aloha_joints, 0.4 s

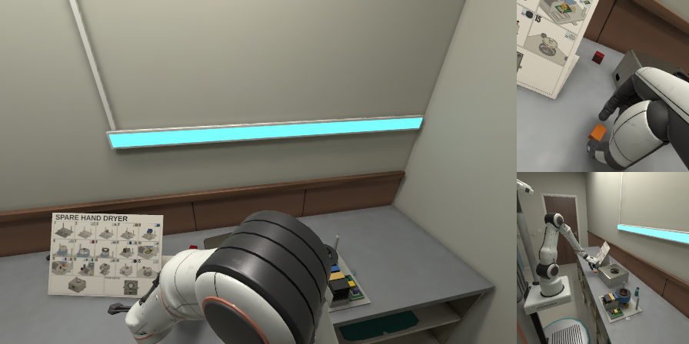R joints -46 16 129 -86 43 125, 504 285 45, 13 10 -99, 92 -39 8, 22, tips 21 37 176, 22 98 178, 9 62 103, -14 57 92, -31 56 83. Torso joints 541. Base. Camera 30 136 776, 86 -21 -47, -24 -97 0
[-0.805, 0.276, 2.246, -1.507, 0.747, 2.173, 0.16, 0.021, 0.037, 0.176, 0.022, 0.098, 0.178, 0.009, 0.062, 0.103, -0.014, 0.057, 0.092, -0.031, 0.056, 0.083, 0.541, 0.000, 0.000, 0.000]

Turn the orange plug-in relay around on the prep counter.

[-0.804, 0.258, 2.244, -1.484, 0.752, 2.141, 0.17, 0.021, 0.037, 0.176, 0.022, 0.097, 0.177, 0.009, 0.062, 0.105, -0.014, 0.057, 0.093, -0.030, 0.056, 0.084, 0.541, 0.000, 0.000, 0.000]
